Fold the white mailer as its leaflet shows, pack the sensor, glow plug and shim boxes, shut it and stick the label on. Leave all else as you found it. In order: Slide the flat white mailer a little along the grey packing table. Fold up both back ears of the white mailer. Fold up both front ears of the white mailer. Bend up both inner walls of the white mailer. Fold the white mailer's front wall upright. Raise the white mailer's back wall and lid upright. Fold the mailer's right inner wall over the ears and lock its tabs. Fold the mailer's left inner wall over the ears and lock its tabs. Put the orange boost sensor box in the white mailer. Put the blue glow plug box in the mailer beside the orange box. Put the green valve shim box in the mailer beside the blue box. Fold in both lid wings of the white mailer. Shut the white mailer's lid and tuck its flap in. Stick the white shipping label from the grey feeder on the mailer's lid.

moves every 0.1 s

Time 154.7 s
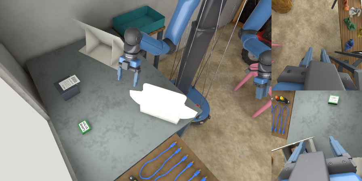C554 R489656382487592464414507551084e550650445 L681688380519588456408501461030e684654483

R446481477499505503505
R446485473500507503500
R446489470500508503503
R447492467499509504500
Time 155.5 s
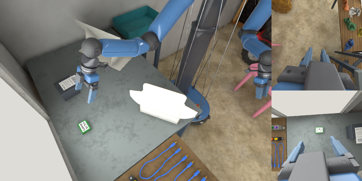C554 R441648355468590469432501573092e520624422 L681688380519588456408501461030e684654483

R455496469498512506500
R467497477498509505500
R481498486498505503500
R492499493
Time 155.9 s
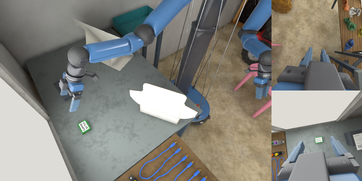C554 R428647346460587471441500580092e512609414 L681688380519588456408501461030e684654483

R499500498499501501500
hold
hold
hold
hold
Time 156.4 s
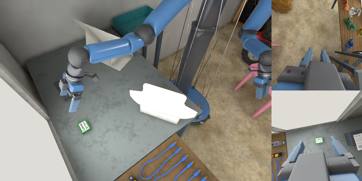C554 R428647346460587471441500581092e512609414 L681688380519588456408501461030e684654483

R500500499
R500500499
hold
hold
R500501500 L500501500
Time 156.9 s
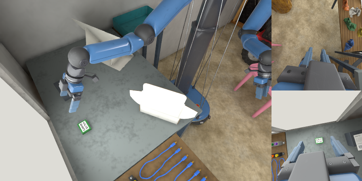C554 R428647346460587471441500581092e512608414 L681688380519588456408501461030e684654483

R500505500e500504500 L500505500e500504500
R500510500e500511500 L500510500e500511500
R500515500e500517500 L500515500e500517500
R500519500e500520500 L500520500e500520500
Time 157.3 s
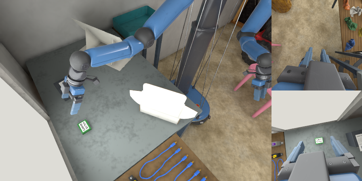C554 R428653346460587470441500581092e512613414 L681693380519588456408501461030e684658483

R500524500e500522500 L500524500e500520501
R500527500e501522501 L500526500e500520501
R500523501e500521500 L500523500e500520501
R500520501e500520500 L500520501e500520500
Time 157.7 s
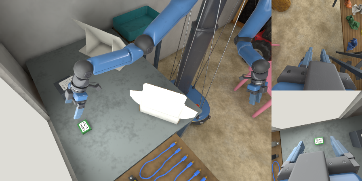C554 R428664346460587471441500581092e513622414 L681704380520588456408501461030e684667483

R500517500e500520500 L500518501e500520500
R501518500e500520500 L500519500e500520500
R500520500e500520500 L500520500e500520500
R500521500e500520500 L500520500e500520500
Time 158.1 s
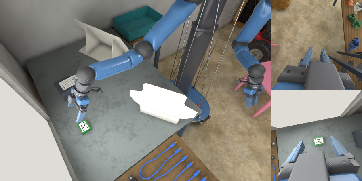C554 R428673346460587471441500581092e513631414 L681713380519588456408501461030e684676483

R500519500e500520500 L500519500e500520500
R500518500e500520500 L500519500e500520500
R500519500e500520500 L500519500e500520500
R500519500e500520500 L501519501e500520500
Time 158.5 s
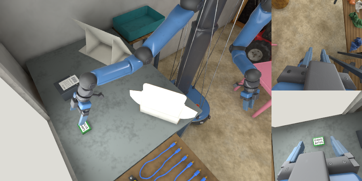C554 R428682346460587471441500581092e512640414 L681722380519588456408501461030e684685483

R500520500e500520500 L501520500e500520500
R500520500e500520500 L500521500e500520500
R500519500e500520500 L500519500e500520500
R500519500e500520500 L500519500e500520500
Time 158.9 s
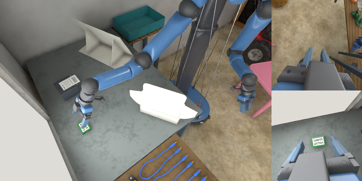C554 R428691346460587471441500581092e512649414 L681731380520588456408501461030e684694483

R500518501e500520500 L500519500e500520500
R501516501e500520500 L500516500e500520499
R501511500e500516499 L500510500e500518499
R500505500e500508499 L500505500e500510499
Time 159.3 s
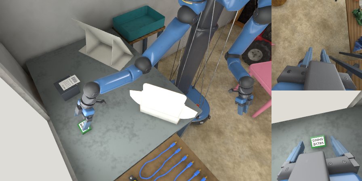C554 R428697346460587471441500581092e512658414 L681737380520588456408501461030e684703483

hold
hold
hold
R500503500
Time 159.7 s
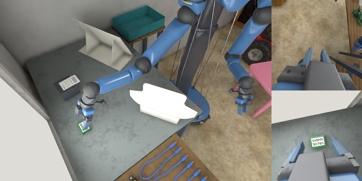C554 R428697346459587470441500581092e512658414 L681737380519588456408501461030e684703482

R500515499
R500528499500499500500
R500531500
R500527501
